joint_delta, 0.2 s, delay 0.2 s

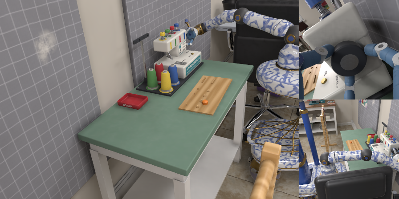R joints 17 72 -2 46 89 97 33, 709 54 890, 18 98 0, 48 -8 -87, 53, tips 0 -34 146, 30 17 146, -29 18 146. Torso joints 380. Base. Camera -96 1639 1470, 50 -71 -50, -85 -53 -10

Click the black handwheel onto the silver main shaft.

R513505500489496512505519t500490501i508505501m490505501 B500500500
